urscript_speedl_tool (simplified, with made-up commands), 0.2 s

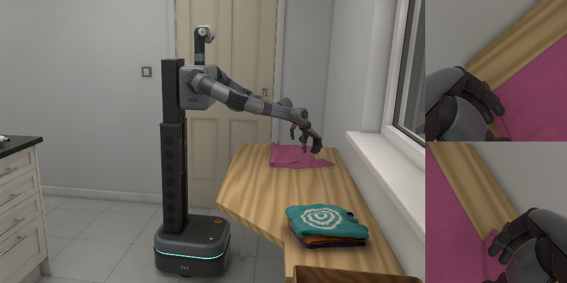R 520 548 1868, -10 99 -2, 95 10 31, 32, tips 16 23 123, 26 71 125, 6 71 124, -15 71 121. L 519 554 2152, -11 99 1, -97 -11 19, 28, tips 17 -25 123, 26 -69 125, 6 -69 125, -15 -69 121. Base. Camera 614, 0 26 97, 100 0 0

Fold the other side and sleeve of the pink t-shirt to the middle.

right: speedl(in_tool([-0.080, 0.120, -0.007, -0.19, -0.01, 0.00]), a=5)
right: rq_move(171)
right: set_thumb([0.000, 0.000, 0.000])
right: set_index([0.000, 0.000, 0.000])
right: set_middle([0.000, 0.000, 0.000])
right: set_ring([0.000, 0.000, 0.000])
left: speedl(in_tool([0.001, -0.120, -0.005, 0.18, -0.01, 0.01]), a=5)
left: rq_move(180)
left: set_thumb([0.000, 0.000, 0.000])
left: set_index([0.000, 0.000, 0.000])
left: set_middle([0.000, 0.000, 0.000])
left: set_ring([0.000, 0.000, 0.000])
set_base([0.000, 0.000, 0.00])
